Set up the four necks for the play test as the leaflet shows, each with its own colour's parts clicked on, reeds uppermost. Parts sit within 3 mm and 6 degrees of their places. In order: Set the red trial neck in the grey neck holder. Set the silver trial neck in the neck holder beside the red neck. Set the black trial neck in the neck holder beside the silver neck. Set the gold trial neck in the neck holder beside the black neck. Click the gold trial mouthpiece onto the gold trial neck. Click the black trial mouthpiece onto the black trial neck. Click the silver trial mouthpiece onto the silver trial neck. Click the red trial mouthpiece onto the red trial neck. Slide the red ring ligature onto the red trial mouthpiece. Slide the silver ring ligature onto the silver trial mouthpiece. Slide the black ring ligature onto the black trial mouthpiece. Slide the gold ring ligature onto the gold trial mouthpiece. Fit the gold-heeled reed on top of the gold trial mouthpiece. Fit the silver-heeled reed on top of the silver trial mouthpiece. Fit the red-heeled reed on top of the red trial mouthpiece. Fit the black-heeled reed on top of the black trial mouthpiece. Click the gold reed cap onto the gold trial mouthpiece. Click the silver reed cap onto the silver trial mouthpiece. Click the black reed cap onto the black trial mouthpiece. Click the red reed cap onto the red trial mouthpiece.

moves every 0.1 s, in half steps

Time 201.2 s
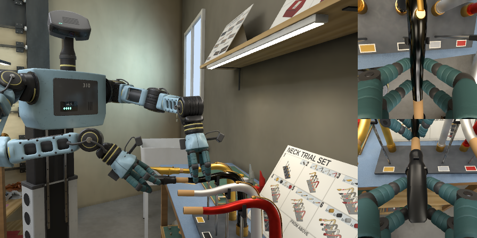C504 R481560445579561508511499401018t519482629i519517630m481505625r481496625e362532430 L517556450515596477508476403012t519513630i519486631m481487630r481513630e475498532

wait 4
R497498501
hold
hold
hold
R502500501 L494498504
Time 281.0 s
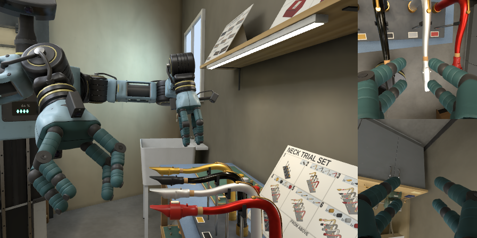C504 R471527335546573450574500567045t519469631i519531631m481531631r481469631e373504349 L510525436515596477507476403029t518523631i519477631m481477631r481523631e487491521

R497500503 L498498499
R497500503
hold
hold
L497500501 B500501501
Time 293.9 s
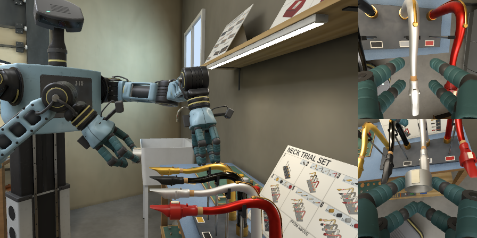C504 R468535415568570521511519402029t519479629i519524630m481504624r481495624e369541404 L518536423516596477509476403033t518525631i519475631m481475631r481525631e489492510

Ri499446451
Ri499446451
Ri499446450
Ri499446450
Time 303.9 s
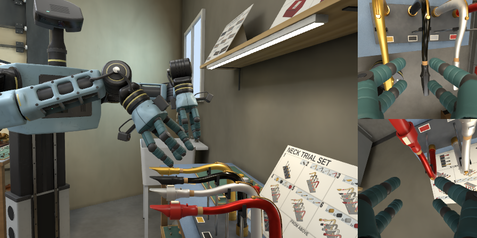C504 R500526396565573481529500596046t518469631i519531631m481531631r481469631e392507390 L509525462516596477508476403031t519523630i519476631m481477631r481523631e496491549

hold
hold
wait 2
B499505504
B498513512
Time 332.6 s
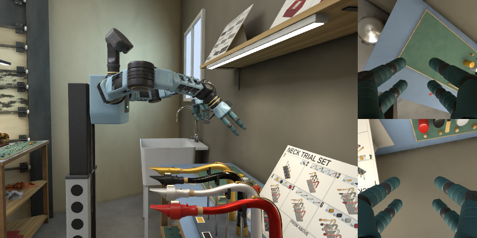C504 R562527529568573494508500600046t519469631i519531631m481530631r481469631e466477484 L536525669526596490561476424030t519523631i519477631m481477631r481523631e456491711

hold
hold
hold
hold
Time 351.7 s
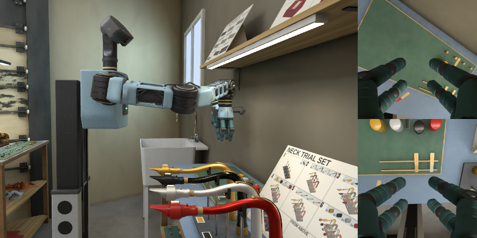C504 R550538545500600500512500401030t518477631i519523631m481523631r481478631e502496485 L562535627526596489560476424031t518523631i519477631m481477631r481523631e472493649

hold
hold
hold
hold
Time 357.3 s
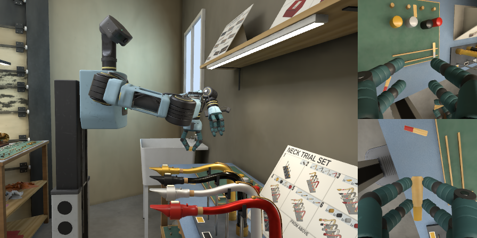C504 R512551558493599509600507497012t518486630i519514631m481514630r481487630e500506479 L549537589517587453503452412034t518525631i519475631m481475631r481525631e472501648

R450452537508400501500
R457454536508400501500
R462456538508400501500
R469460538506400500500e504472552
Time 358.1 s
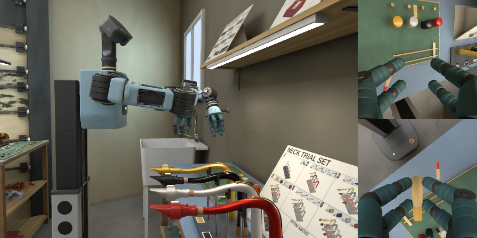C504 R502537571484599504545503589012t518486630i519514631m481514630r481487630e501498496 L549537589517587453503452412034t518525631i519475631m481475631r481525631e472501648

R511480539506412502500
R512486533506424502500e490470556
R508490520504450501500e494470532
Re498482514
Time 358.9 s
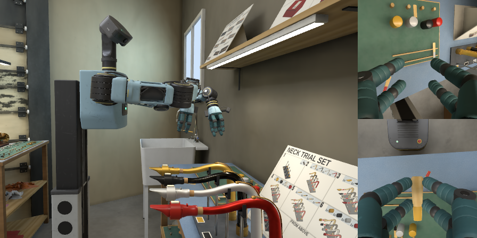C504 R504534578481598498489500599012t518486630i519514631m481514630r481487630e500493506 L550537589517587453503452412034t518525631i519475631m481475631r481525631e472501648

hold
B499498500
B496493500
B492484500
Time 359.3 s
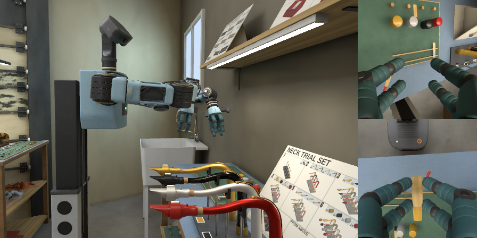C504 R504534578481598497490501599012t518486630i519514631m481514630r481487630e499493504 L549537588517587453503452412034t518525631i519475631m481475631r481525631e472501647

B489475500
B485467501
B482461501
B478454501
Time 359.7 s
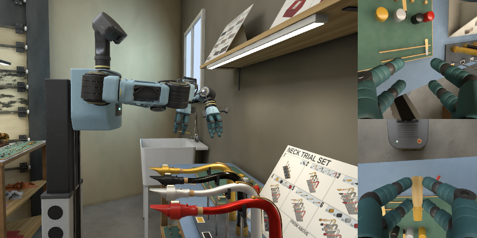C504 R499534564481598498489500599012t518486630i519514631m481514630r481487630e495493490 L544537574517587453503452412034t518525631i519475631m481475631r481525631e467501633

B476448500
B474443501
R497498497 B472440501
B470437501
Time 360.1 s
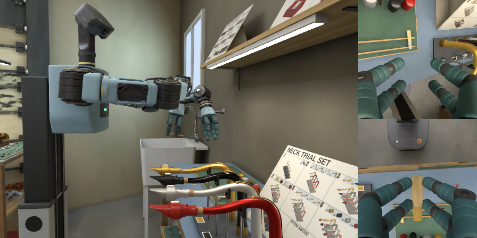C504 R492534543481598498489500599012t518486630i519514631m481514630r481487630e487493466 L537537554517587453503452412034t518525631i519475631m481475631r481525631e458501609

B470436501
B470435501
B470436501
B471438501
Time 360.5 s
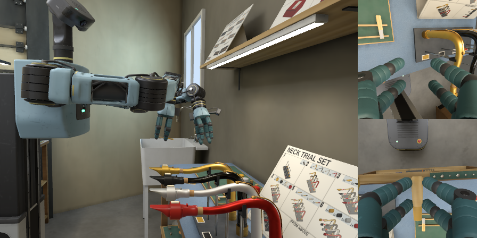C504 R481534511481598498489500599012t518486630i519514631m481514630r481487630e477493438 L526537522517587453504452412034t518525631i519475631m481475631r481525631e448501580

B473441501
B475445501
B477451501
B479457500
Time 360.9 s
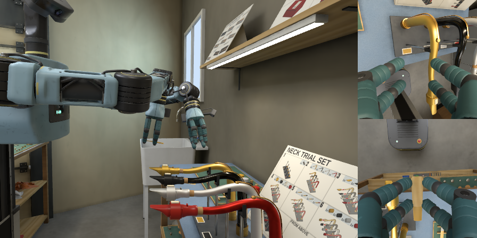C504 R474533489482598498489500599012t518486630i519514631m481514630r481487630e469493414 L519537499517587453504452412034t518525631i519475631m481475631r481525631e440501556

B483463500
B486470501
B490478501
B494487500
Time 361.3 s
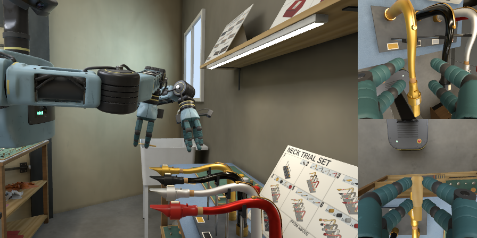C504 R469533473482598498488500599012t518486630i519514631m481514630r481487630e465493400 L514537484517587454504452412034t518525631i519475631m481475631r481525631e435501542

hold
hold
hold
hold
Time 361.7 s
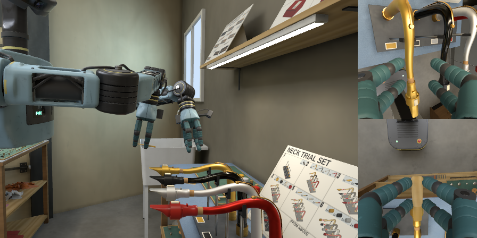C504 R468534472481598497488500599012t518486630i519514631m481514630r481487630e464493399 L514537483517587453504452412034t518525631i519475631m481475631r481525631e435501540

hold
hold
hold
hold
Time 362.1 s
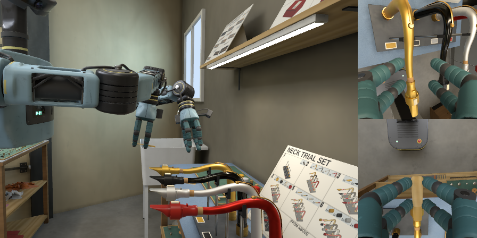C504 R468533472482598498489500599012t518486630i519514631m481514630r481487630e465493399 L513537482517587453504452412034t518525631i519475631m481475631r481525631e435501541

R498500499
hold
hold
hold
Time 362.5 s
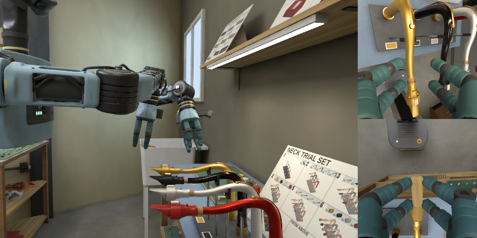C504 R468534472482598498488500599012t518486630i519514631m481514630r481487630e465493399 L513537483517587453504452412034t518525631i519475631m481475631r481525631e435501541

R499516496t500504499i500495499m500494498 L494530492t500499500
R504534495 L492562487502500501500t500497499i500505499m500505499r500495499
R508554496 L493584481t500497500i500503500m500503500r500497500
R508564494501500498500 L497582476i500504500m500504500r500496500
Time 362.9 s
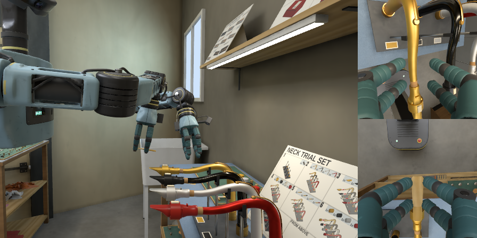C504 R469539472481598497488500599012t518486630i519515631m481514630r481487630e464495398 L512545481517587454504453412030t518523630i519477630m481477631r481522630e435505540

R508564494 L502568475i500501501m500501501r500500501
R506554494 L502552475t500498499i500504499m500504499r500496499
R504534495 L502530482t500501500i500499500m500499500r500501500
Lt500500501i500499500m500499500
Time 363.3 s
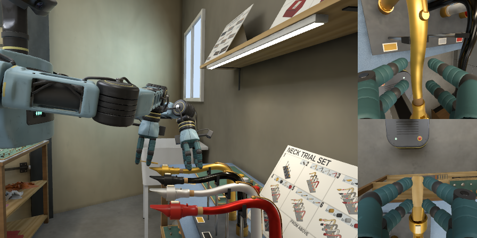C504 R471548471482598498488500599012t518486630i519515631m481514630r481487630e464500398 L513556477517587454504453412026t518522630i519480630m481480631r481520630e435509537

Lr500502501
Li500499501
hold
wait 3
L499498496
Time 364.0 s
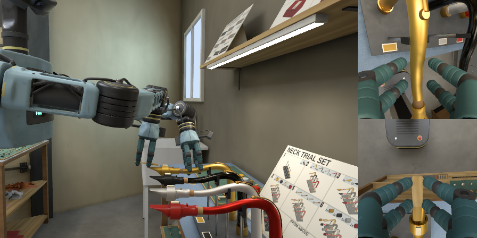C504 R471549471482598498488500599012t518486630i519515631m481514630r481487630e464500397 L513556477517587454504453412028t518522631i519478631m481478631r481522631e436509537

hold
hold
hold
L496498499501502498500
Ri500493497 L496498501t500494500i500505500m500505500r500495500
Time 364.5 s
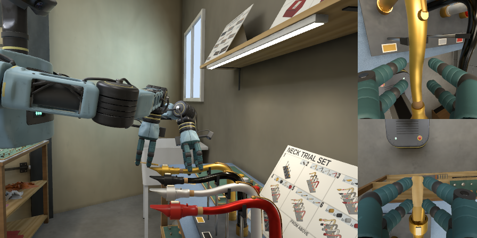C504 R471549471482598498488500599012t518486630i519515631m481514630r481487630e464500398 L513556477517587454504453412028t518522631i519478631m481478631r481522631e436509537

hold
Lt500494500i500505500r500495500
Lt500494500i500506500m500505500r500495500
Lt500494500i500505500m500505500r500495500
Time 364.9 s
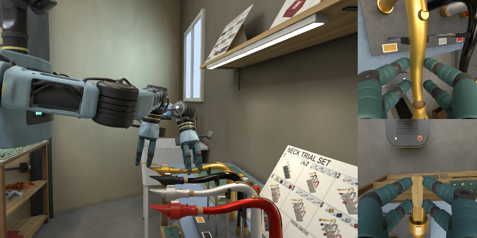C504 R471549471482598498488500599012t518486630i519514631m481514630r481487630e464500398 L513556477517587454503453412016t518515632i519483632m481484631r481516631e435509537

Lt500499500i500501500r500495500
Lm500499500r500497500
Lt500492497i500511496m500509497r500492497
Lt500486494i500520492m500517493r500484493
Lt500482492i500526488m500524489r500478489
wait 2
R500504500501500498500
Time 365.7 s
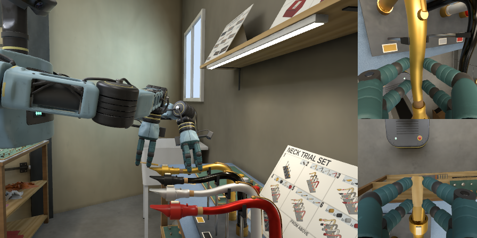C504 R471549471482598498488500599012t518486630i519514631m481514630r481487630e464500398 L513556477517587454503453412013t518513631i519484631m481485631r481513631e435509537

R504508501
R508512501499500496500
R510512501499500496500
R515510500500500494500
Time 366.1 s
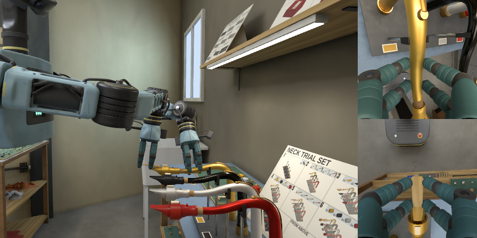C504 R472551472484599497488501599012t518486630i519514631m481514630r481487630e464500398 L513556477517587454503453412013t518513631i519484631m481485631r481513631e435509537

R517506499
R519504500502500494500
R519502500502500494500
hold
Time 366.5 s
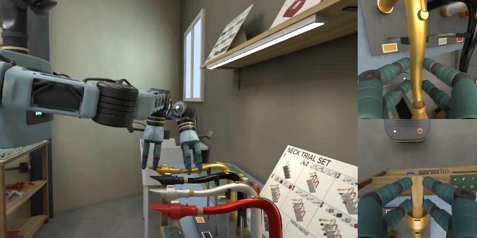C504 R476552472487599498488500599012t518486630i519514631m481514630r481487630e464500399 L513556477517587454503453412013t518513631i519484631m481485631r481513631e435509537

R507500498
hold
hold
hold
Ri500494498
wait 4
R499500497t500502499i500497499m500497499r500503499 Lt500481492i500529485m500527486r500475487
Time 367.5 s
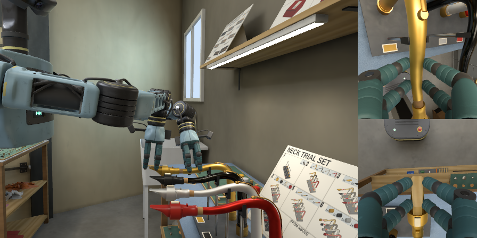C504 R477552472488599498488500599012t518486630i519514631m481514630r481487630e464500399 L513556477517587454503453412013t518513631i519484631m481485631r481513631e435509537

R501500498t500499500i500499500m500499500r500499500 Lt500481491i500530484m500528484r500474486
Rt500498500i500502500m500502500r500498500
R494500498t500496500i500504500m500504500r500496500
R462500494498500499500m500504500
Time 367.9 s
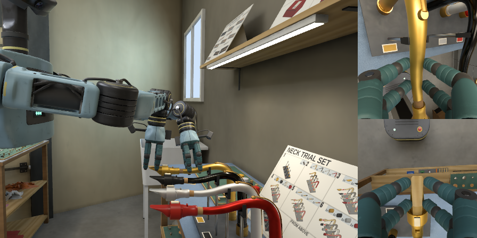C504 R477552472488599498488500599016t518484630i519516631m481515630r481484630e463500399 L513556477517587454503453412013t518513631i519485631m481486631r481513631e435509537

R424500488e506502483
R400498485e505508477
R401496483i500501500m500501500r500499500e504508480
R430498477t500499500i500501500m500502500r500498500
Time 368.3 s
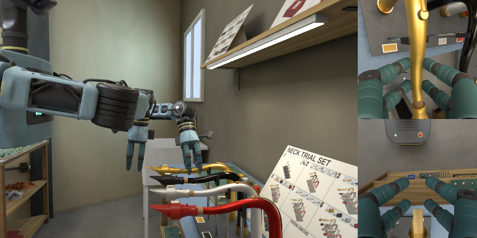C504 R461552470489599498488501599021t518481630i519519631m481518631r481482631e464501396 L513556477517587454503453412013t518513631i519485631m481486631r481513631e435509537

R462498473i500501500
R495498471
R512498475499500502500t500499501
R526500483
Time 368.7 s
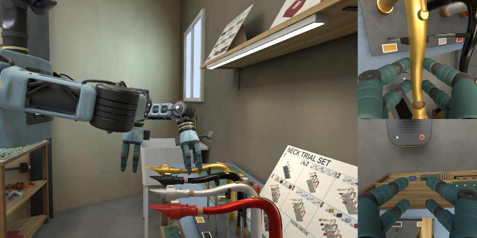C504 R460552467488599497489501599023t518480631i519520631m481520631r481480631e465502391 L513556477517587454503453412013t518513631i519485631m481486631r481513631e435509537

R532500493
R534500498
R533500502
R529498501 L496498499
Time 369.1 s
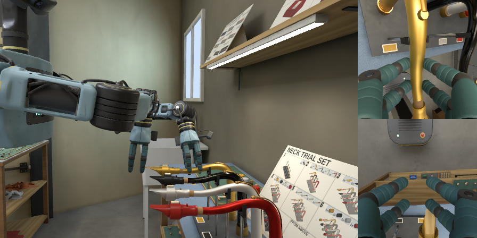C504 R467552466487599497488501599024t518480631i519520631m481520631r481480631e465501391 L513556477517587454503453412013t518513631i519485631m481486631r481513631e435509537

R523498501 L494498498
R519498500
R513500500 L492498498
L492498498
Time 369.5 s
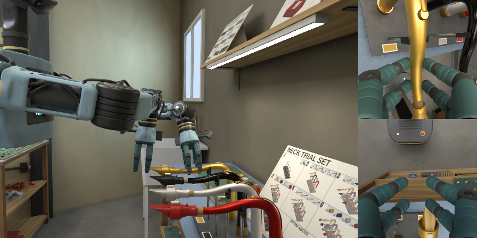C504 R470552467487599497488501599024t518480631i519520631m481519630r481480631e465501392 L513556477517587454503453412013t518513631i519485631m481486631r481513631e435509538

R503498499m500501501
hold
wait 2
R491500495 L495498496t500485494i500523489m500522489r500480490
R481500494 L499498497t500495498i500508497m500508497r500493497
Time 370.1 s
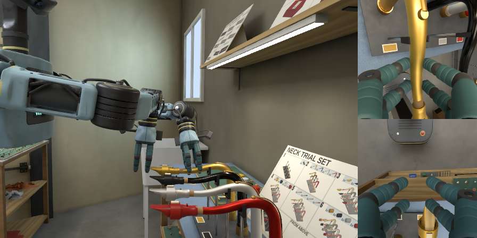C504 R470552467488599497488501599024t518480631i519520631m481520631r481480631e465501392 L513556477517587454503453412013t518513631i519485631m481486631r481513631e435509538

R481500494 Lt500501500i500499500m500499500r500501500
R483496494 L498494499t500503500i500497500m500497500r500503500
R475488494500502500500 L494480506t500505500i500495500m500495500r500505500
R463478490500508500500t500497500i500503500m500503500r500497501 L491458514t500509500i500492500m500491500r500509500
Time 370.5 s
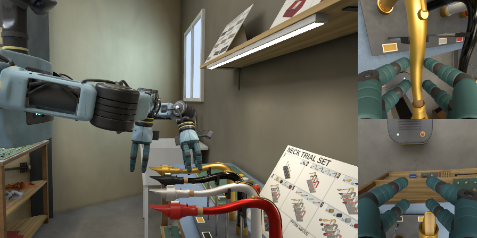C504 R467552466488599497489501599024t518480631i519520631m481520631r481480631e465501391 L513555477517587454503453412019t518517631i519481632m481482631r481516631e435508538

R463464484498524499500 L489432522t500507500i500495500m500494500
R470456476496546501500i500503500 L487414527r500505500
R486456466496570501500r500498500e508484469 L483414539t500501500
R494460460496586501500 L478426556
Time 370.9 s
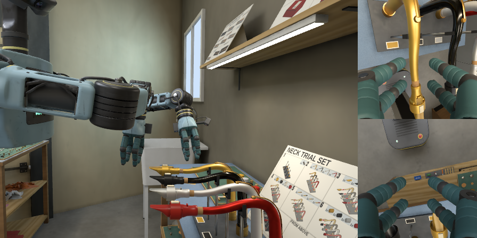C504 R462546464488599498506503600029t518477631i519522631m481523631r481478631e466500388 L512545482518587454503453412031t518523631i519476632m481477631r481523631e433504542

R502466454494596500500 L472448581
R506468456494598500500 L464468598
R513472458494600500500 L463482602
R522476459494600500500 L467490588
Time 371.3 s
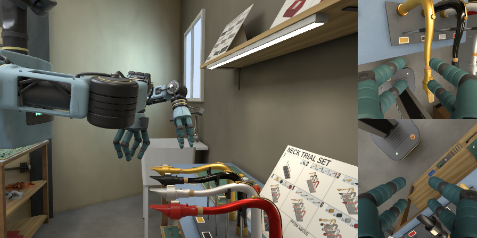C504 R463539456488599503564506576030t518477631i519523631m481523631r481477631e467498379 L506536498518587454503453412031t518523631i519476632m481477631r481523631e425501550

R532478460494600500500 L478494556
R539482458494600500500e499490464
R543484459494600500500e498488466 L497498503
R546486460494600500500e498488468 L499498497502500501500
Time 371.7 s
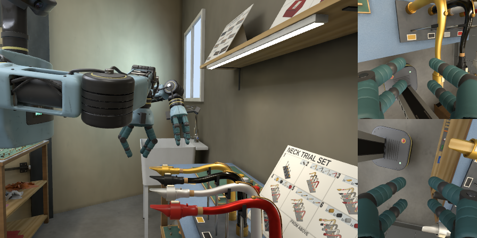C504 R468536450490599505594507534030t518477631i519523631m481523631r481477631e467497372 L504535505517587454503453412031t518523631i519476632m481477631r481523631e422500553

R552490462494598500500e497490470
R558492464492598499500e497492476
R564494464492600498500e498492480
R569494463492600498500e499490485
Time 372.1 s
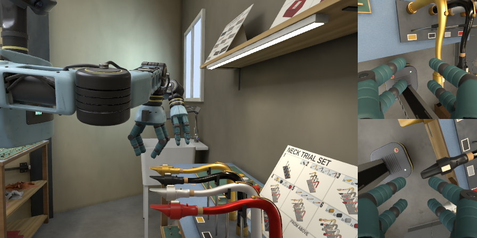C504 R479535443494600506594508468030t518477631i519523631m481523631r481477631e466496367 L504535505517587454503453412031t518523631i519476632m481477631r481523631e422500553

R575498463494600498500
R579500464494598498500
R588504467494598498500
R596508468492598498500
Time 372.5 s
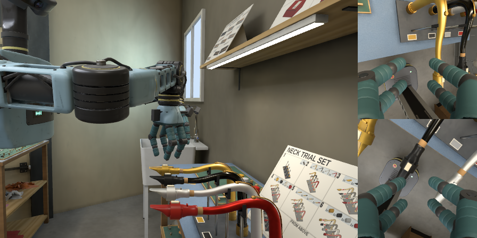C504 R491535438497600505565506425030t518477631i519523631m481523631r481477631e466494365 L504535505517587454503453412031t518523631i519476632m481477631r481523631e422500553

R604512470492600498500
R606514471492598498500
R602512472495592496500e507484542
R586510475495578496500e505488544
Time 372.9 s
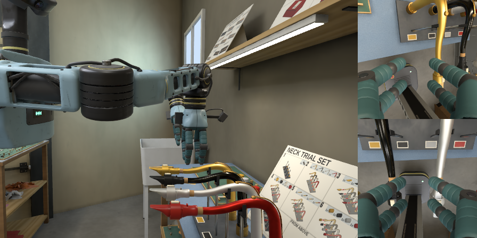C504 R512537433498600501505501400030t518477631i519523631m481523631r481477631e467494371 L504535505517587454503453412031t518523631i519476632m481477631r481523631e422500553

R556506482497552497500e502492532
Re502494520
hold
hold
